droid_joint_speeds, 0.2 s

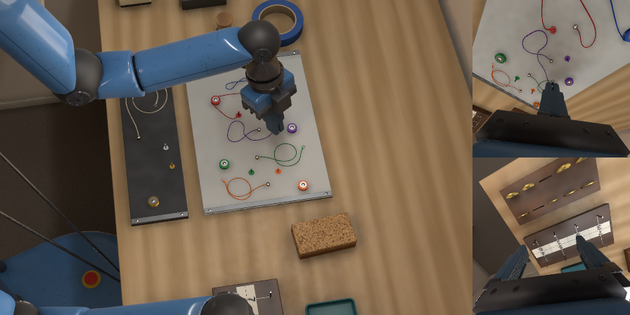R joints -4 8 100 0 -109 4, 481 -187 93, 0 0 -100, 0 100 0, 94. L joints 14 11 89 11 -94 -58, 529 283 56, 15 -16 -97, 71 71 -1, 2. Torso joints 727. Base. Camera 538 -501 1372, -5 47 -88, 100 7 -2

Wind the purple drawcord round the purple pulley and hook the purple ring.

[0.00, 0.00, 0.01, 0.00, 0.00, 0.00, 0.00, -0.15, 0.35, -0.86, -0.06, 0.60, 0.30, 1.00, 0.000, 0.000, 0.000, 0.00]
